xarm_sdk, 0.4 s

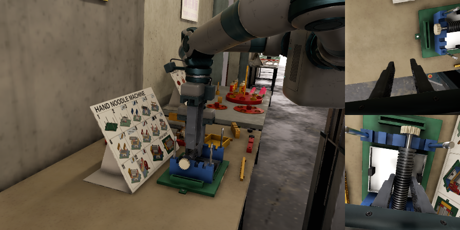R 458 93 77, 0 0 -100, 97 -24 0, 37. L 455 340 210, 0 0 -100, -25 -97 0, 38. Base. Camera 436 1061 483, 11 -96 -27, -99 -12 5
right.set_servo_cartesian([458.1, 92.7, 77.4, -179.8, -0.1, 75.8])
right.set_gripper_position(242)
left.set_servo_cartesian([455.1, 339.6, 209.7, 179.8, 0.2, -14.3])
left.set_gripper_position(251)
base.move(0.0, 0.0, 0.0)

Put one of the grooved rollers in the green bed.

right.set_servo_cartesian([457.6, 91.6, 76.0, -179.8, -0.1, 75.8])
right.set_gripper_position(175)
left.set_servo_cartesian([454.7, 339.6, 209.9, 179.8, 0.2, -14.3])
base.move(0.2, 0.1, 0.0)
